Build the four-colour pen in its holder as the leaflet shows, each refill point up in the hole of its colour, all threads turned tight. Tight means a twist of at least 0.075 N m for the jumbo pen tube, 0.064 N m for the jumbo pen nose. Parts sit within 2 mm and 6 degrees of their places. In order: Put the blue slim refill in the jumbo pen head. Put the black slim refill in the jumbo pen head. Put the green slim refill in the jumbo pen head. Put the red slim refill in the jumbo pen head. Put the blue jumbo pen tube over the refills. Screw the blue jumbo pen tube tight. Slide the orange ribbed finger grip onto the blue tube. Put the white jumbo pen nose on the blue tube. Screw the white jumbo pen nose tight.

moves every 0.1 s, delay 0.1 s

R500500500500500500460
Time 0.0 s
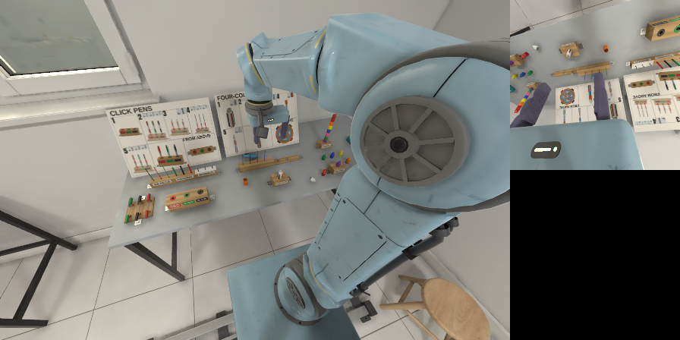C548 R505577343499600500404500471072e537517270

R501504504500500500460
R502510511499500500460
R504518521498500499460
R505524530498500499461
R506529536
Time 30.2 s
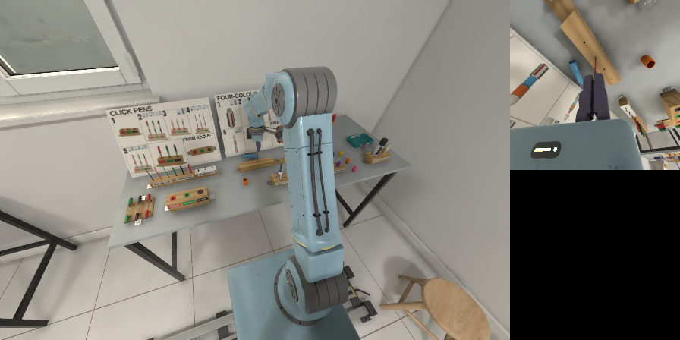C548 R506624390507600500489500401002e525535322

R538479484500513500500
R544485479499512500500
R544490474499511500500
R541493470500511500500
R528496469500511500500
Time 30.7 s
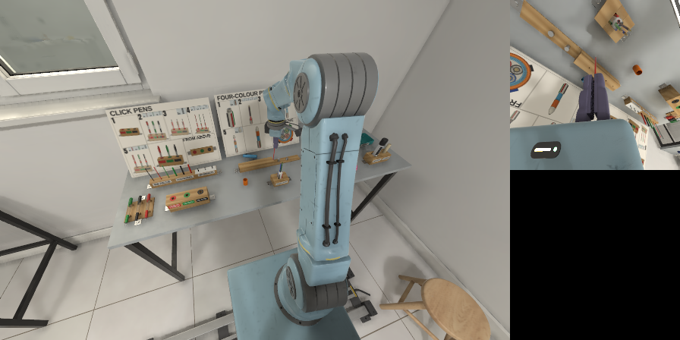C548 R526612381506600498468500405002e533527310

R514499471500511500500
R503500480499507499500
R498500489499504499500
hold
R499500499
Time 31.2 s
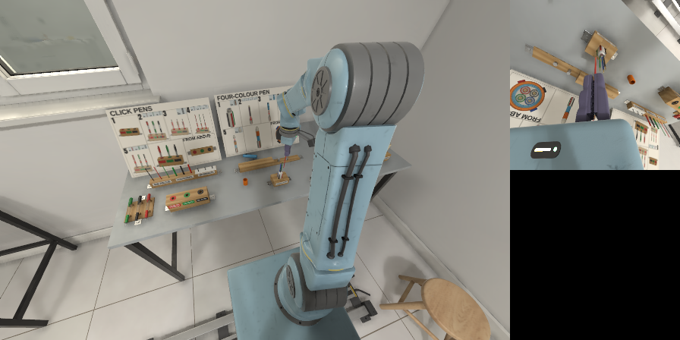C548 R534611369506600497454500411002e535522299

hold
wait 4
R499501499
R498503497
R497503497
R497503497
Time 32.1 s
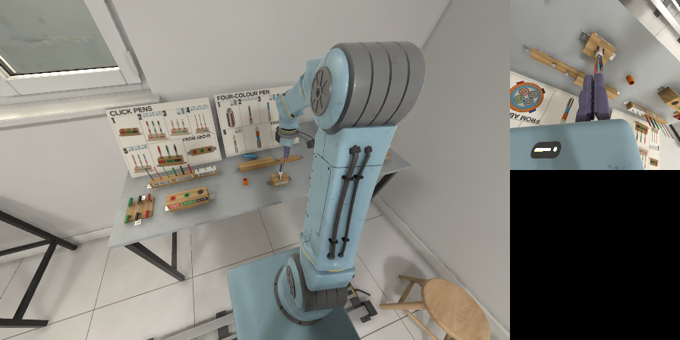C548 R533612367506600496453500412002e535522299

R497504497
R498505497
R499505498
R500505499
R500505500
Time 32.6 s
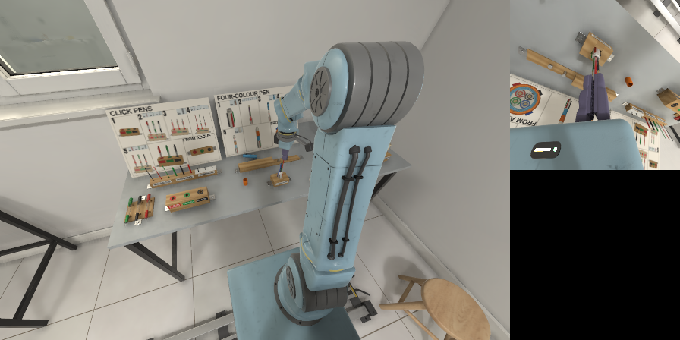C548 R532614366506600496453500412002e535522299

R500506500
R500506500
R500505500
R500505500
R500506500
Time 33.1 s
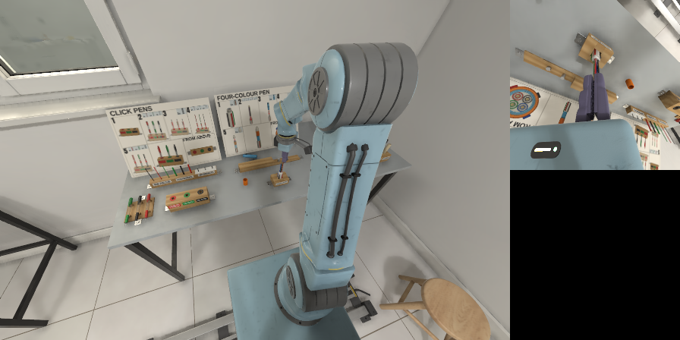C548 R532617366506600496453500412002e535523300

R500506500
R500506500
R500506500
R500506500
R500506500
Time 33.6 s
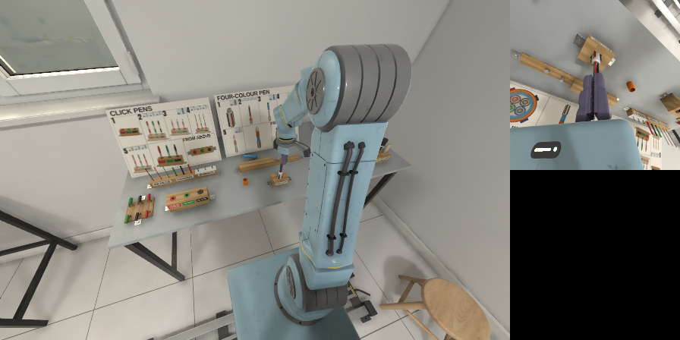C548 R532621366506600496453500412002e535523302

R500505500
R500505500
R500506500
R500506500
R500504500500500500510
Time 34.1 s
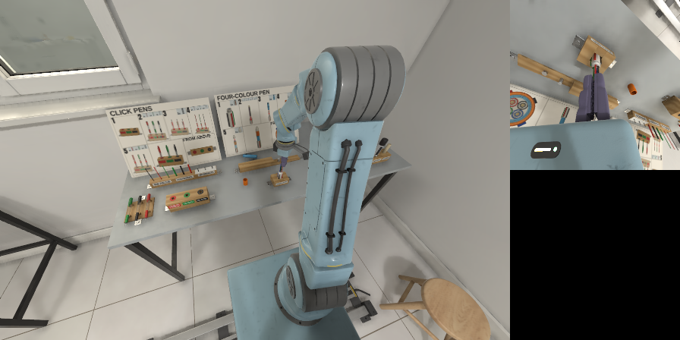C548 R532623366506600496453500412002e534524304

R500502500500500500506
hold
hold
hold
hold
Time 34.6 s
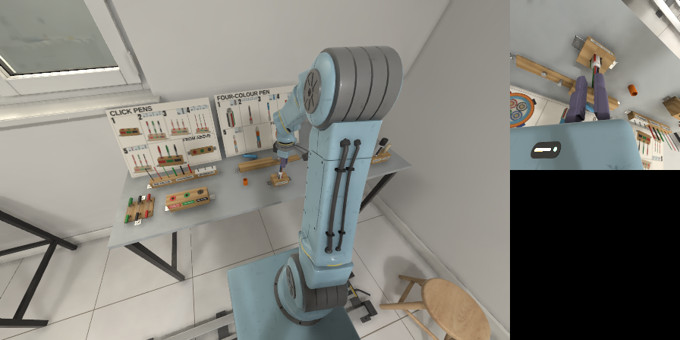C548 R532625366506600496453500412012e534524304

R500495499
R500488499
R500478499
R498473503500499501515
R487484516501494502500
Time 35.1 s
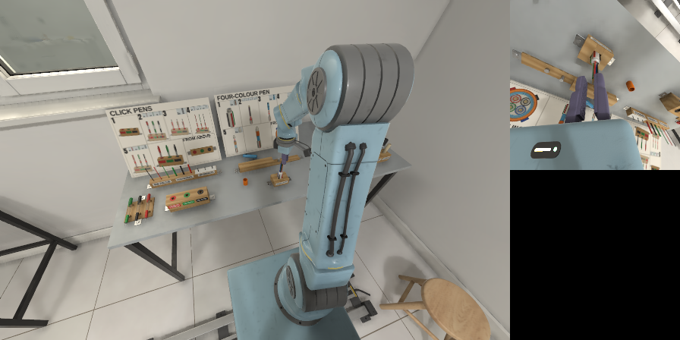C548 R532620366506600496453500412012e535523301

R475501531501489502500
R468514538501489502500
R467518539501491502500
R466522540501492501500
R467524539501493501500
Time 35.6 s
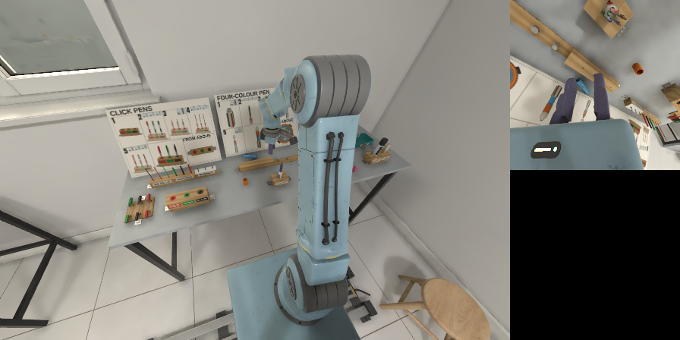C548 R517621383503600499468500405027e531529313

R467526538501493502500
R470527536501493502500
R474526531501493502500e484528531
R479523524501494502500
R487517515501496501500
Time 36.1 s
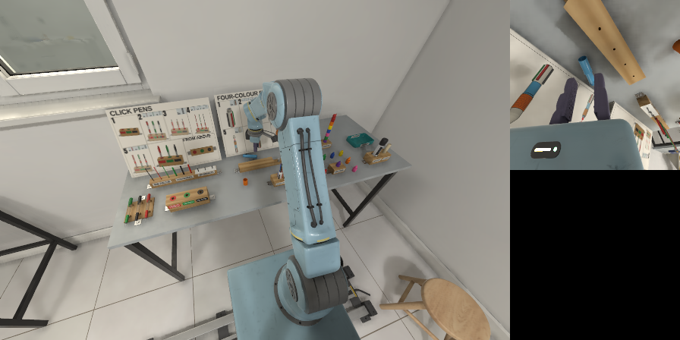C548 R502634401500600500481500402027e523543333

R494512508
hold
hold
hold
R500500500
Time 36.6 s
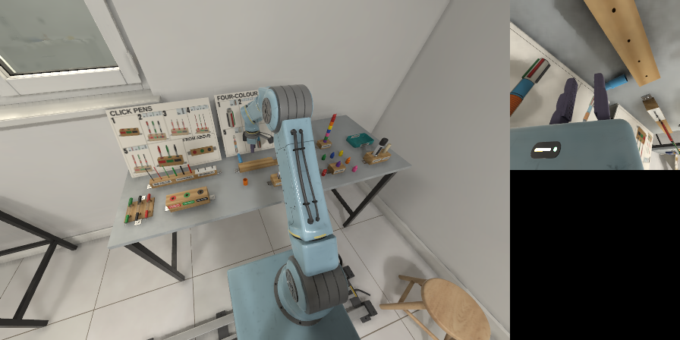C548 R499638405500600500484500401027e521548337

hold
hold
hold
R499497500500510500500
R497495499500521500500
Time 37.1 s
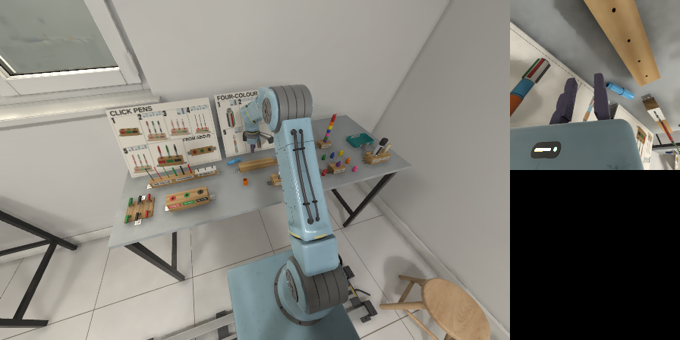C548 R499638405500600500482500402027e521548337

R493493498500529500500
R489494497500532500500
R485495496500533500500
R483496496500533499500
R481497495500533499500
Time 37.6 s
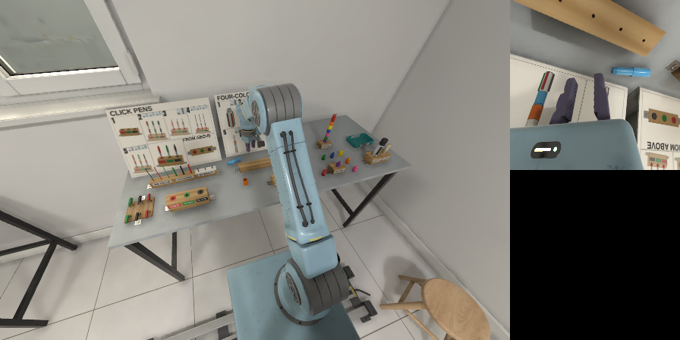C548 R493635403500600500432500427027e515547334

R479498495500533500500
R479499495500534500500
R479501495500534500500
R480503495500534500500
R482504495501533500500
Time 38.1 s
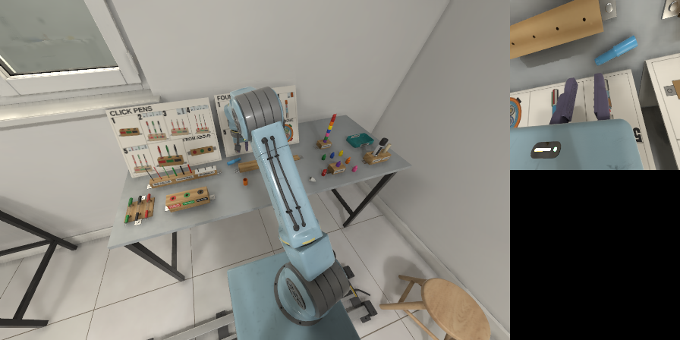C548 R484634401500600500403500475027e504548331

R485506496501531500500
R488507497500527500500
R493508498500517500500
R496506499500507500500
R499503500
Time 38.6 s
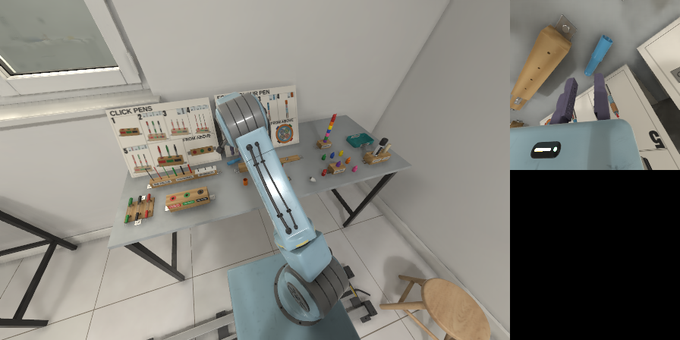C548 R476638399500600500404500526027e495551328

R500502500
hold
hold
hold
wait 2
R500496500492507503500
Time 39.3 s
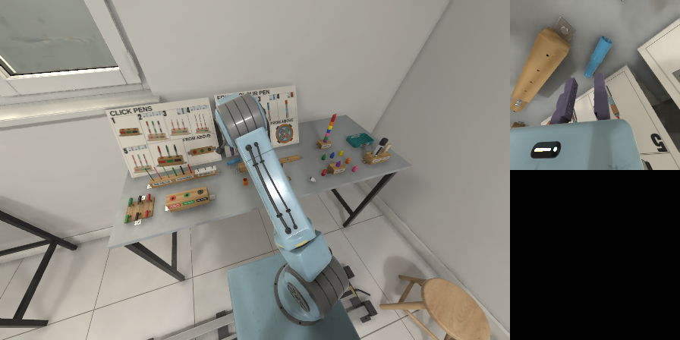C548 R476639398500600500404500527027e495551329

R501494500483515506500
R504496504478520510500
R505498506476523513500
R506502509476524515500
R504506509477524517500
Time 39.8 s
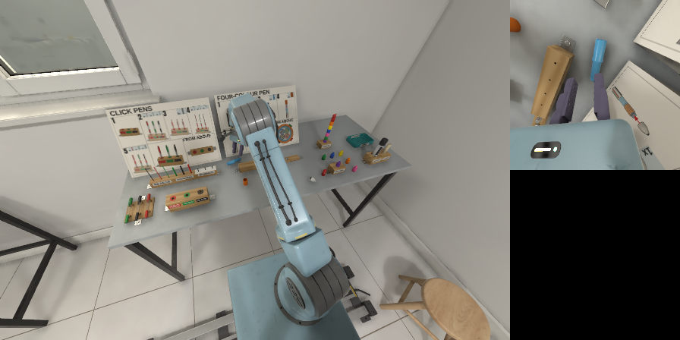C548 R477636400483595473415499552027e501559339

R501509507480523519500
R498510505483521519500
R497508502489514513500
R497507500495506506500
R497503498
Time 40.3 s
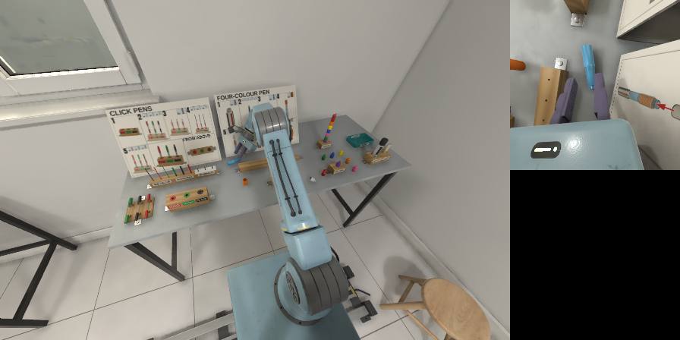C548 R478640403445572458439500580027e513570351

hold
R500500500
hold
R500500500500501500500
hold
R500500500500500500500
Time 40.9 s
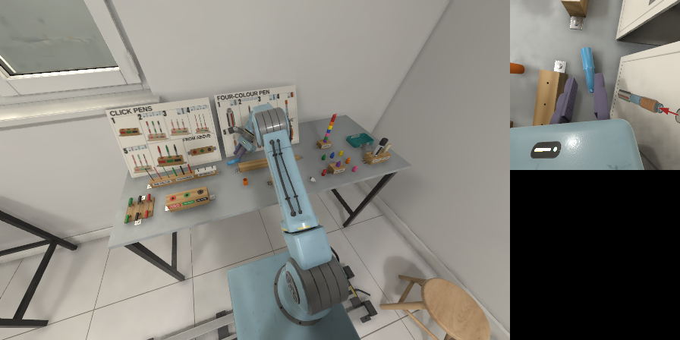C548 R477641403443571458441500581027e514570352

hold
hold
R494505496
R488511492
R484514489
R486515489
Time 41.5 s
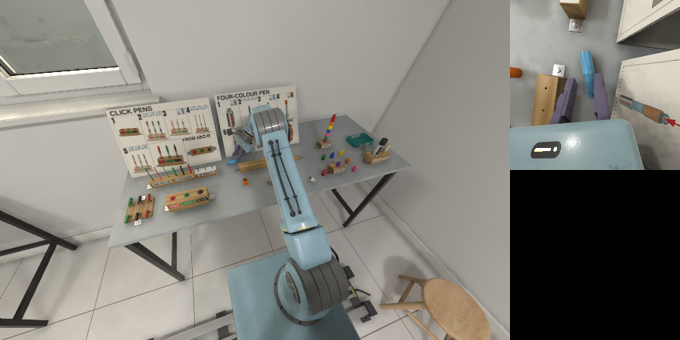C548 R474643401443571458441500581027e512570351

R491512491
R496507494
hold
R499501499
hold
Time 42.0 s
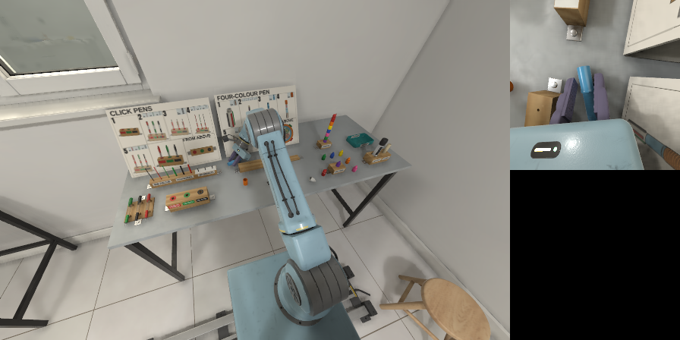C548 R470649397443571458441500581027e509570350

R500500500500500500473
hold
hold
hold
hold
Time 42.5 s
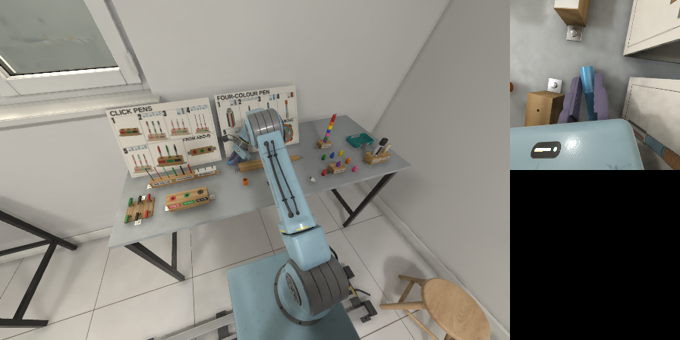C548 R470649397443571458441500581018e509570350

hold
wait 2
R500495500
R500489500
R500481500
R501477500501498499500
